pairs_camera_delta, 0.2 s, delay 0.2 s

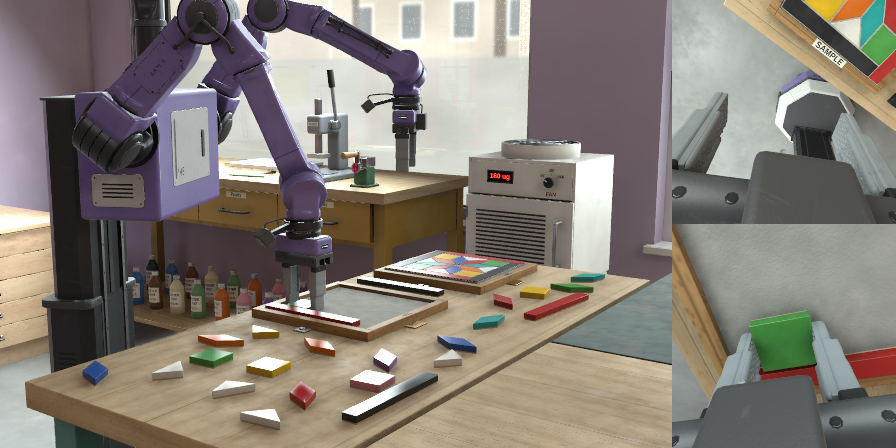R -57 141 1641, 1 98 17, 79 10 -60, 47. L 159 -137 2065, 1 99 17, -22 17 -96, 94. Base. Camera 445, -1 -99 -17

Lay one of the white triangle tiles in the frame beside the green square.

R: position x=-1 y=-10 z=-2 grip=+15 | L: position x=+0 y=+0 z=+0 | base forward=+0 left=+0 turn_left=+0.0
